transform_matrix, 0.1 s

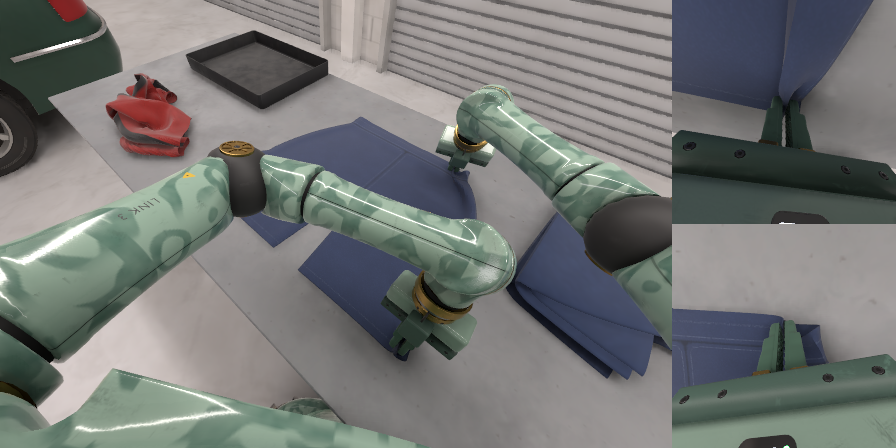R 730 -178 818, 38 -11 -92, -27 -96 0, 5. L 285 -69 817, -26 16 -95, -51 -86 -1, 6. Base. Head 12 54. Camera 176 15 1271, 57 12 -81, 20 -98 0
right matrix: 0.887 -0.267 0.377 0.730 -0.246 -0.964 -0.105 -0.178 0.392 0.001 -0.920 0.818; gripper: 0.005
left matrix: 0.822 -0.506 -0.261 0.285 -0.480 -0.862 0.160 -0.069 -0.306 -0.006 -0.952 0.817; gripper: 0.006
base: 0.000 0.000 0.000
head: 0.202 0.949

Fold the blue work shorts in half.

right matrix: 0.886 -0.270 0.376 0.731 -0.247 -0.963 -0.109 -0.180 0.392 0.004 -0.920 0.814; gripper: 0.007
left matrix: 0.822 -0.507 -0.261 0.285 -0.481 -0.862 0.161 -0.069 -0.306 -0.007 -0.952 0.813; gripper: 0.004
